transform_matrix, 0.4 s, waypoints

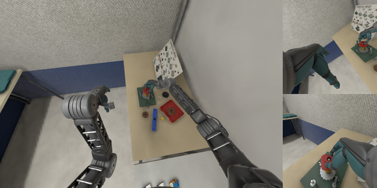R 619 -120 134, -15 45 -88, 95 32 0, 13, tips 15 29 124, 16 68 125, 6 45 63, -11 43 56. L 451 140 380, 0 0 -100, -100 0 0, 96, tips 15 12 123, 21 -106 124, 4 -106 125, -13 -107 122. Base. Head -9 63. Camera 223 -9 846, 45 -7 -89, -15 -99 0
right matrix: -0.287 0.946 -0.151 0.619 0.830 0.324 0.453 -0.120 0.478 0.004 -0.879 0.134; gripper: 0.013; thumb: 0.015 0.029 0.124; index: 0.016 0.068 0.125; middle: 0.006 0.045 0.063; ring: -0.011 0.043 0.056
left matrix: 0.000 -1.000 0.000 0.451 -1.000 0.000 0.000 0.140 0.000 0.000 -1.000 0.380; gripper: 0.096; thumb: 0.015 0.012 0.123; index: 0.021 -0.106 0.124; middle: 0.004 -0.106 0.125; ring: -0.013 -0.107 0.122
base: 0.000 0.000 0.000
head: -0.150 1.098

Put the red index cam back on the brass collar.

right matrix: -0.287 0.946 -0.151 0.619 0.831 0.324 0.453 -0.120 0.477 0.004 -0.879 0.099; gripper: 0.000; thumb: 0.017 0.044 0.119; index: 0.017 0.052 0.121; middle: 0.006 0.044 0.063
head: -0.150 1.097
